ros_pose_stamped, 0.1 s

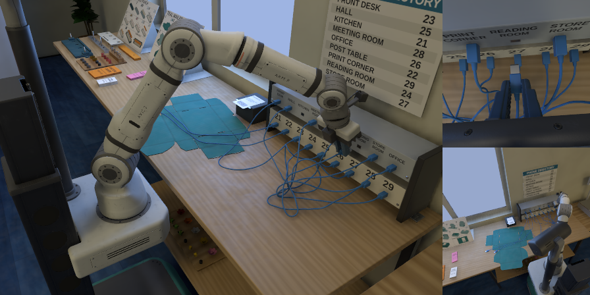R 620 -325 168, 42 0 -91, 0 -100 0, 14. Base. Camera -147 -878 745, 45 71 -55, 84 -54 0
pose: {position: {x: 0.6200, y: -0.3254, z: 0.1675}, orientation: {x: -0.977, y: 0.000, z: -0.215, w: 0.002}}
gripper: {position: 0.0137}
base: {forward: 0.0000, left: 0.0000, turn_left: 0.000}

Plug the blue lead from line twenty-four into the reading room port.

pose: {position: {x: 0.6357, y: -0.3276, z: 0.1653}, orientation: {x: -0.977, y: 0.000, z: -0.215, w: 0.002}}
gripper: {position: 0.0000}
